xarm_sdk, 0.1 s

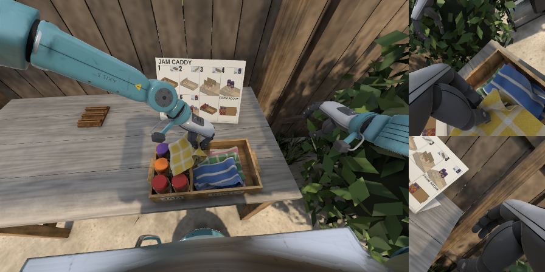R 429 -386 1022, 34 0 -94, 94 1 34, 50, tips 15 14 124, 21 79 125, 4 79 125. L 399 -16 980, 0 6 -100, 0 100 6, 0, tips 15 -34 125, 21 -49 125, 3 -49 125. Base. Camera 129 -6 1393, 60 -5 -80, -8 -100 0
right.set_servo_cartesian([428.9, -386.5, 1022.5, 160.1, -0.1, 90.4])
right.set_gripper_position(441)
right.move_thumb(15.0, 14.3, 124.1)
right.move_index(21.2, 78.9, 125.3)
right.move_middle(4.1, 79.2, 125.4)
left.set_servo_cartesian([398.9, -15.5, 979.9, 176.3, -0.2, -179.8])
left.set_gripper_position(4)
left.move_thumb(15.1, -33.6, 125.1)
left.move_index(21.3, -48.9, 125.2)
left.move_middle(2.5, -49.2, 125.3)
base.move(0.0, 0.0, 0.0)

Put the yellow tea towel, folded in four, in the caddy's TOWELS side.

right.set_servo_cartesian([428.8, -386.5, 1022.5, 160.1, -0.2, 90.4])
right.set_gripper_position(443)
right.move_thumb(15.1, 14.0, 124.1)
right.move_index(21.2, 79.0, 125.3)
right.move_middle(4.2, 79.9, 125.3)
left.set_servo_cartesian([398.7, -42.2, 959.9, 174.8, 0.0, -179.8])
left.set_gripper_position(0)
left.move_thumb(19.1, -71.4, 107.9)
left.move_index(17.9, -24.8, 112.2)
left.move_middle(5.3, -37.2, 118.3)
